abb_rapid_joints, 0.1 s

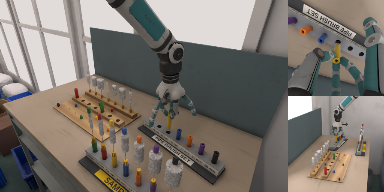R joints 4 53 80 -2 41 -73, 712 -56 131, 9 -3 -99, 34 94 0, 12, tips 0 -13 146, 90 -29 146, 9 13 146, -8 11 146, -89 -29 145. Torso joints 841. Base. Camera 288 -454 517, 52 71 -47, 81 -58 2
MoveAbsJ [4.4,53.0,79.9,-2.3,41.5,-73.2], vmax, fine, tool0;
g_MoveTo 12.2;
Set_thumb [0.0,-12.9,146.0];
Set_index [89.6,-28.7,145.5];
Set_middle [8.8,12.7,145.8];
Set_ring [-8.1,11.4,145.9];
Set_little [-89.2,-29.2,145.1];
Set_torso [840.7];
Set_base [0.0,0.0,0.0];

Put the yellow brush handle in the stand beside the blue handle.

MoveAbsJ [4.3,55.6,77.5,-2.5,42.4,-72.9], vmax, fine, tool0;
g_MoveTo 0.0;
Set_thumb [0.0,-0.5,138.4];
Set_index [90.1,-28.9,144.9];
Set_middle [2.2,3.2,139.9];
Set_ring [-1.5,1.9,139.4];
Set_little [-88.9,-29.2,145.3];
